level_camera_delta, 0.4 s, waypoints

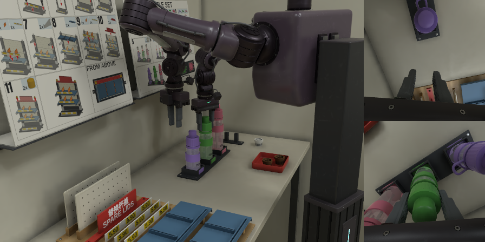R 85 466 1507, 0 100 0, -82 0 -57, 50. L -35 397 1334, 0 100 -1, 69 0 -73, 28. Base. Camera 632, -1 28 96, 100 3 0

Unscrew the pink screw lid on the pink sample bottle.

R500502500499596500490 L500501500500501499501 B499500500
